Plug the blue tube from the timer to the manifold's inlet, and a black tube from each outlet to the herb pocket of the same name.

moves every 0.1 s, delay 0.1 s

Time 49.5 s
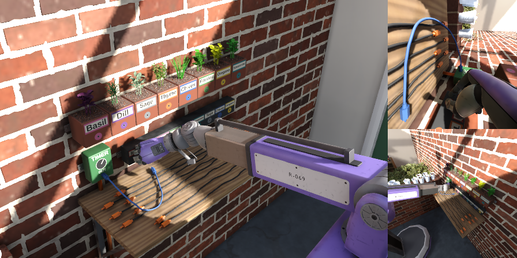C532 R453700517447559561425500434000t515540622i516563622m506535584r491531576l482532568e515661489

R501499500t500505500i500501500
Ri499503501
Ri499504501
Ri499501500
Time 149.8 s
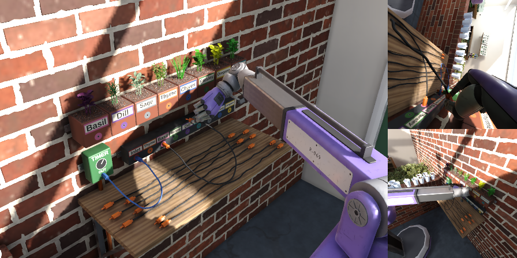C532 R500672540421560514485504401000t518537622i516561622m507533570r492529564l483531557e549638537

Rt500517493i502486496l501500500
hold
hold
hold
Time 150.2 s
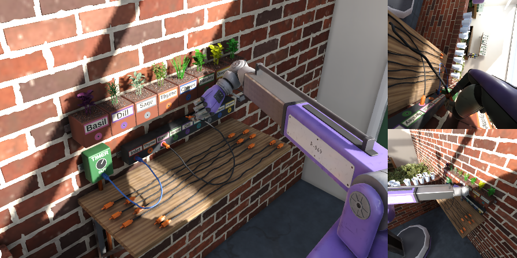C532 R500670540421560514485504401000t517538622i516562622m507533570r492529564l483531556e549635537

hold
R501490498t499515494i502484496
R501481495
R501472484500503500500
R500470470499506499500
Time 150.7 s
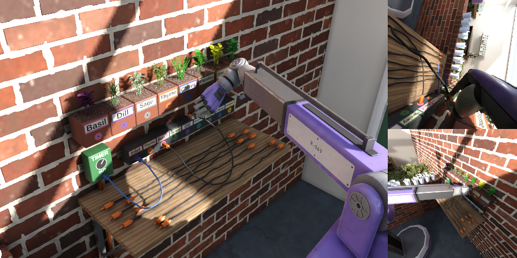C532 R500668540421560514485504401000t517538622i516562622m507533570r492529564l483531556e549632536

R498475452498509499500i502486496
R495483439498512498500
R491493432498514498500
R484498432498515498500
